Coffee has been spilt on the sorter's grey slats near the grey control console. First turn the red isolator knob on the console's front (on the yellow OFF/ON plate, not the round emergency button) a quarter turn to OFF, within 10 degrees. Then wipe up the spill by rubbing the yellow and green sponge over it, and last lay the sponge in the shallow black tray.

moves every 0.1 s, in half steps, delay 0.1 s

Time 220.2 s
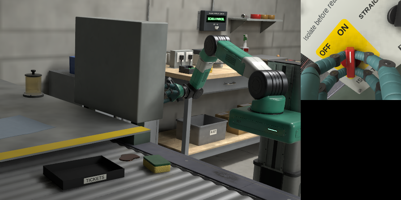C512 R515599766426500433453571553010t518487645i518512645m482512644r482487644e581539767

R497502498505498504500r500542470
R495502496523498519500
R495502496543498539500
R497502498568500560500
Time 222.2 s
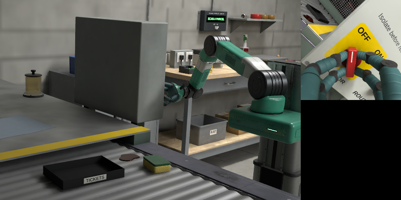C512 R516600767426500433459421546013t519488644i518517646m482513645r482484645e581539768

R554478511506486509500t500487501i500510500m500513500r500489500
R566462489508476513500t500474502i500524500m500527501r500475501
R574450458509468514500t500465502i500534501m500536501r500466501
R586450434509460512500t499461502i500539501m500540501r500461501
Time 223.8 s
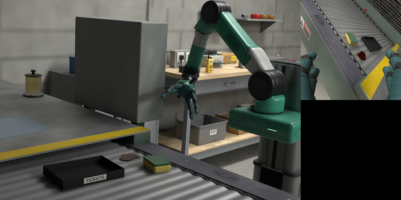C512 R536596698478542412416447495126t519426647i518574646m482574646r482426646e572501735

R454522371518486466500
R448526372517484468500
R443526376514480471500
R440526376511478471500
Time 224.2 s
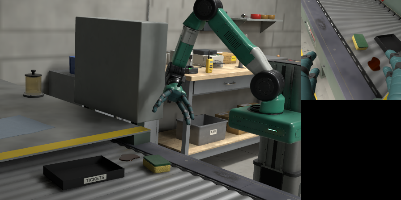C512 R527600673498555417407468481126t519426647i518574646m482574646r482426646e560497714

R437530376510478473500
R440530376512478474500
R447528383511482476500
R455526397510484480500
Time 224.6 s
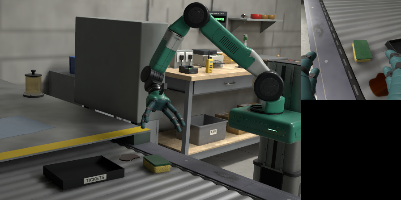C512 R516607646524561424408490463126t519426647i518574646m482574646r482426646e544507690

R465522419509490484500
R475516439507492490500
R485510464505496494500
R495504484
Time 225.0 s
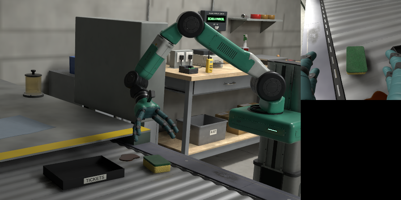C512 R511610633534562429410500457126t519426647i518574646m482574646r482426646e539514679

hold
hold
hold
R502514484t500506500i500492500m500492500r500508500
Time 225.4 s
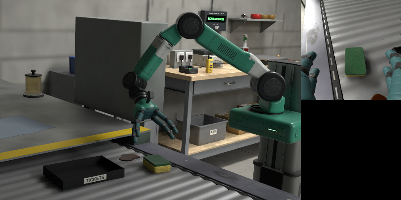C512 R510610633534562429410500457126t519426647i518574646m482574646r482426646e538514679

R505530464t500512500i500487500m500488500r500513500
R511548446t500511500i500488500m500488500r500512500
R510560443t500509500i500489500m500489500r500511500
R511564456t500506500i500488500m500489500r500512500
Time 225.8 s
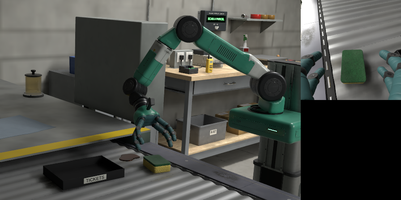C512 R512617625534562429410500457107t519438647i518561647m482562647r482438647e537517675

R507560473t500505500i500488500m500489500r500512500
R503546490t500505500i500489500m500489500r500512500
R504532495t500507500i500488500m500489500r500512500
R501518498t500508500i500488500m500488500r500512500
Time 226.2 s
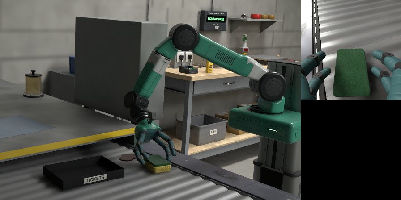C512 R513627620534562429410500457087t519445647i518548647m482549647r482452647e533525671

R501508498t500509500i500488500m500488500r500512500
Rt500509500i500489500m500488500r500511500
Rt500509500i500495500m500495500r500505500
Rt500509500i500495500m500495500r500505500
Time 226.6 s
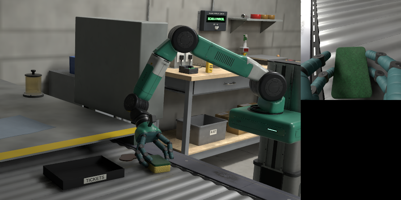C512 R513629620534562429410500457062t519456647i518534647m482538647r482463647e532526670

Rt500511500m500495500r500505500
Rt500505500
Rt500505500
Rt500502499i500497499m500497499r500503499
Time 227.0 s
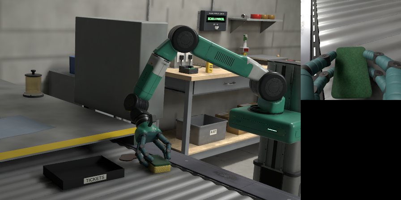C512 R513629620534562429410500457049t519466647i518531647m482536647r482464647e532526670

R498494503500504500500t500503499i500500499m500497499
R489480512500512500500t500506498i500492498m500491498r500509498
R481466523500526500500t500513497i500482495m500479495r500520495
R468454536500544500500t500519495i500473492m500470492r500530492
